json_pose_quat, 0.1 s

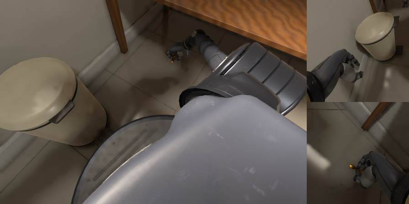R 448 -584 18, 0 0 -100, 93 36 0, 0, tips 18 37 105, 19 55 107, 6 44 63, -10 41 57, -22 41 51. L 399 316 414, 0 0 -100, -82 57 0, 10, tips 15 -29 124, 15 -64 125, 7 -44 74, -10 -40 66, -21 -39 60. Base. Head -45 65. Camera 93 -43 720, 30 -30 -91, -71 -71 0
{"right": {"position": [0.448, -0.584, 0.018], "rotation": [0.002, 0.565, 0.825, 0.001], "gripper": 0.000, "thumb": [0.018, 0.037, 0.105], "index": [0.019, 0.055, 0.107], "middle": [0.006, 0.044, 0.063], "ring": [-0.010, 0.041, 0.057], "little": [-0.022, 0.041, 0.051]}, "left": {"position": [0.399, 0.316, 0.414], "rotation": [0.000, 0.464, -0.886, 0.000], "gripper": 0.010, "thumb": [0.015, -0.029, 0.124], "index": [0.015, -0.064, 0.125], "middle": [0.007, -0.044, 0.074], "ring": [-0.010, -0.040, 0.066], "little": [-0.021, -0.039, 0.060]}, "base": [0.000, 0.000, 0.000], "head": [-0.786, 1.135]}

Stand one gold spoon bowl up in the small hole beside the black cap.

{"right": {"position": [0.448, -0.584, 0.029], "rotation": [0.001, 0.565, 0.825, 0.001], "gripper": 0.001, "thumb": [0.018, 0.040, 0.104], "index": [0.020, 0.050, 0.105], "ring": [-0.010, 0.043, 0.056], "little": [-0.021, 0.042, 0.051]}, "left": {"position": [0.399, 0.316, 0.413], "index": [0.015, -0.065, 0.125], "middle": [0.006, -0.044, 0.073], "ring": [-0.010, -0.041, 0.066], "little": [-0.022, -0.039, 0.059]}, "head": [-0.784, 1.135]}
